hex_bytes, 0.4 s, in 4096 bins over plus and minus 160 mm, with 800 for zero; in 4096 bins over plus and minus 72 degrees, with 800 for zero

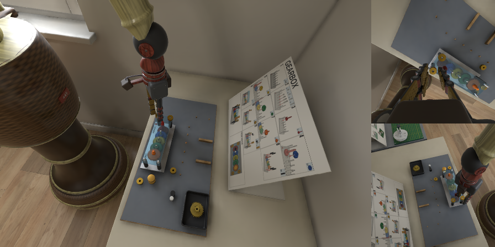R -69 509 397, 0 100 0, 43 0 -91, 28. Base. Camera 606, 5 82 57, 100 -6 0

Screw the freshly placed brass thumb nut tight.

7FD7F88047FD804246C8B800800800
